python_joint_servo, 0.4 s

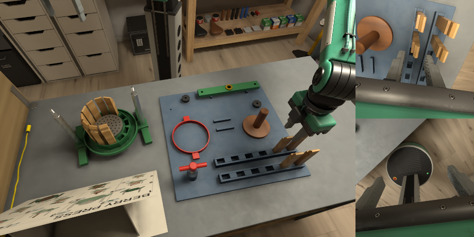R joints 93 42 -80 131 -81 97 -90, 402 -134 330, 0 0 -100, 0 -100 0, 110. L joints 97 78 -113 80 94 -75 -60, 533 648 168, -1 0 -100, 88 47 -1, 34. Torso joints 760. Base. Camera 922 426 684, -53 -18 -83, -30 95 -2
right.servo_j([1.624, 0.732, -1.402, 2.295, -1.406, 1.698, -1.565])
right.gripper.move(0.110)
left.servo_j([1.700, 1.357, -1.975, 1.403, 1.646, -1.306, -1.047])
left.gripper.move(0.034)
torso.move(0.760)
base.move(0.000, 0.000, 0.000)

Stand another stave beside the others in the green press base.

left.servo_j([1.673, 1.351, -1.978, 1.388, 1.651, -1.277, -1.056])
